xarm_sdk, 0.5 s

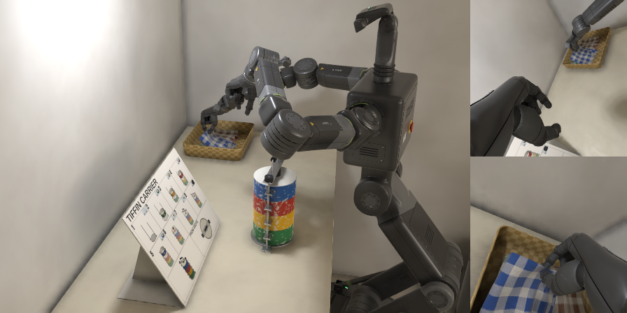R 736 -158 90, 12 -4 -99, 99 -9 12, 0, tips 16 41 122, 19 56 124, 6 45 63, -10 43 56, -22 42 51. L 388 220 381, 8 -4 -100, -87 48 -9, 18, tips 15 -24 124, 15 -70 125, 7 -44 74, -10 -40 66, -22 -39 60. Base. Camera -270 1584 954, 40 -80 -44, -89 -45 0
right.set_servo_cartesian([735.9, -158.3, 89.7, 173.0, 1.5, 84.4])
right.set_gripper_position(0)
right.move_thumb(16.3, 41.1, 122.3)
right.move_index(18.6, 55.6, 124.0)
right.move_middle(6.4, 44.7, 62.9)
right.move_ring(-10.0, 43.1, 55.8)
right.move_little(-22.0, 41.9, 51.0)
left.set_servo_cartesian([388.4, 220.4, 381.3, -174.9, 0.0, -118.6])
left.set_gripper_position(156)
left.move_thumb(15.3, -24.2, 124.5)
left.move_index(15.2, -69.8, 125.5)
left.move_middle(6.5, -43.8, 74.0)
left.move_ring(-10.2, -40.1, 65.7)
left.move_little(-21.8, -38.7, 60.1)
base.move(0.0, 0.0, 0.0)

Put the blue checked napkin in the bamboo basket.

right.set_servo_cartesian([750.7, -154.9, 59.3, 172.9, 1.8, 81.8])
right.move_thumb(17.2, 55.7, 116.2)
right.move_index(19.6, 39.4, 116.8)
right.move_middle(6.4, 44.7, 63.3)
right.move_ring(-10.3, 43.0, 55.8)
right.move_little(-21.3, 41.1, 51.2)
left.set_servo_cartesian([388.3, 220.4, 381.4, -174.8, 0.1, -118.6])
left.set_gripper_position(155)
left.move_thumb(15.2, -24.3, 124.5)
left.move_index(15.2, -69.5, 125.4)
left.move_middle(6.4, -43.9, 74.2)
left.move_ring(-10.3, -40.0, 65.7)
left.move_little(-21.5, -38.8, 60.1)
